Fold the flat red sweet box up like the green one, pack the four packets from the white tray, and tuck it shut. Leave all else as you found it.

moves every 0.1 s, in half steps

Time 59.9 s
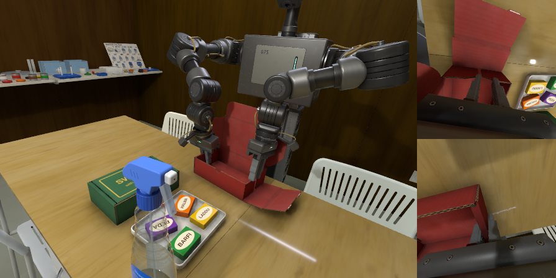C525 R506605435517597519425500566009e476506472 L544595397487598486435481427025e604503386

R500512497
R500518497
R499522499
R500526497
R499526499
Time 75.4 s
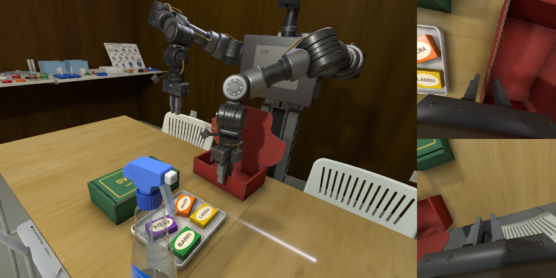C525 R470567466500600500425500566018e447476518 L520600398500600500566500575030e574499405

hold
L501498501
L501498501
hold
hold
L500500500500500500470
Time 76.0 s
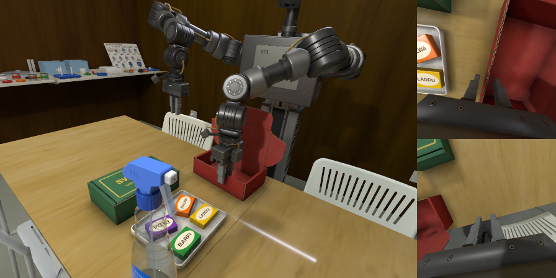C525 R470567466500600500425500566018e447476518 L520599399500600500566500575030e575499405

hold
hold
hold
hold
hold
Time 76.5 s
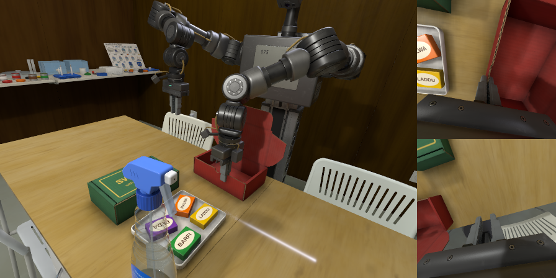C525 R470567466500600500425500566018e447476518 L520599399500600500566500575003e574499405

L507500499500492500500
L517500495500476500500
L529500493500460500500
L534500493500452500500
L538500494500444500500
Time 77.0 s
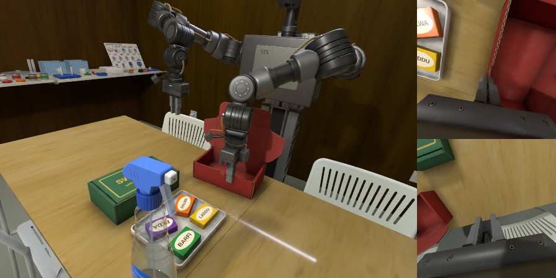C525 R470567466500600500425500566018e447476518 L525599397500600500548501588003e579499401

L543500499500440500500
L545500502500434500500
L548500508500430500500
L548500513501426501500
L547500519501422501500
